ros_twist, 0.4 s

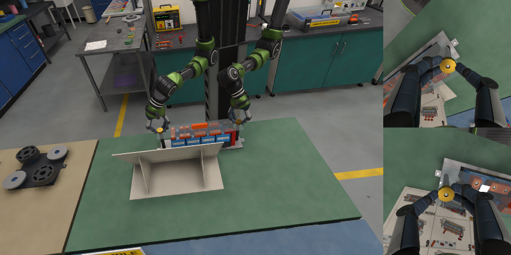R 274 -513 148, 0 1 -100, -11 99 1, 24, tips 0 -24 145, 12 16 146, -12 17 147. L 359 -136 148, -1 -1 -100, 80 60 -1, 23, tips 0 23 144, 12 -17 146, -12 -16 147. Base. Camera 1054 -543 859, -71 17 -69, 30 95 -7

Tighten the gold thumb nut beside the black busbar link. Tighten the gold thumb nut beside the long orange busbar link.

right_twist: {linear: {x: -0.001, y: -0.001, z: 0.000}, angular: {x: 0.00, y: 0.01, z: -2.04}}
right_gripper: {position: 0.007}
right_thumb: {thumb_x: 0.000, thumb_y: 0.011, thumb_z: -0.005}
right_index: {index_x: 0.000, index_y: -0.007, index_z: -0.005}
right_middle: {middle_x: 0.000, middle_y: -0.011, middle_z: -0.004}
left_twist: {linear: {x: 0.001, y: 0.000, z: 0.001}, angular: {x: 0.01, y: 0.00, z: -2.04}}
left_gripper: {position: 0.008}
left_thumb: {thumb_x: 0.000, thumb_y: -0.004, thumb_z: -0.001}
left_index: {index_x: 0.000, index_y: 0.003, index_z: -0.003}
left_middle: {middle_x: 0.000, middle_y: 0.004, middle_z: -0.001}
cmd_vel: {linear: {x: 0.000, y: 0.000}, angular: {z: 0.000}}
